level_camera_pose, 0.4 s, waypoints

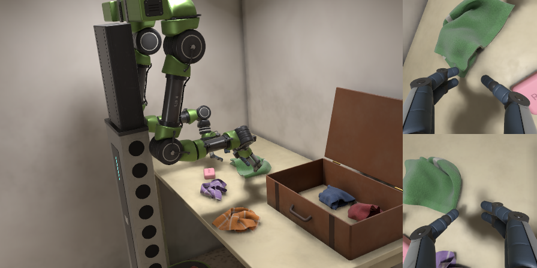R 164 725 1687, 38 86 34, 58 7 -81, 40, tips 0 -29 146, 12 28 147, -12 28 147. L 45 740 1895, 58 81 5, -57 45 -68, 40, tips 0 29 145, 12 -28 146, -12 -28 146. Base. Camera 815, -3 31 95, 100 9 0
R541681672538586534558507419040t500500500i500500500m500500500 L511685724558581505443545432040t500500500i500500500m500500500 B500500500

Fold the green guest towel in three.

R539682670536587534591473470040 L513686724557582505418557496040
